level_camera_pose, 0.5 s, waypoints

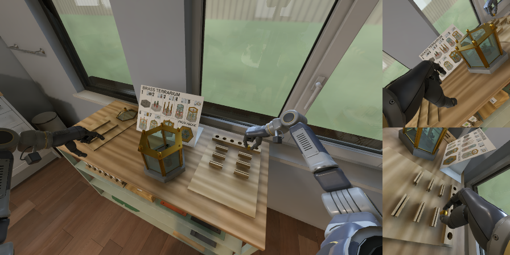R 294 546 483, 0 100 0, -83 0 56, 5, tips 15 31 124, 16 58 126, 6 45 63, -10 42 57, -22 41 51. L -411 449 399, 22 94 26, -60 34 -73, 51, tips 15 -2 124, 15 -92 125, 6 -44 74, -10 -40 66, -21 -39 60. Base. Camera 651, 0 66 76, 100 0 0
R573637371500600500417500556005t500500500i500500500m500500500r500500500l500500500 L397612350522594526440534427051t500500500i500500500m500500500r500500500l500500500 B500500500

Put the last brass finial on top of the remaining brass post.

R546623366500600500417500556000t501511497i502489496r499500500
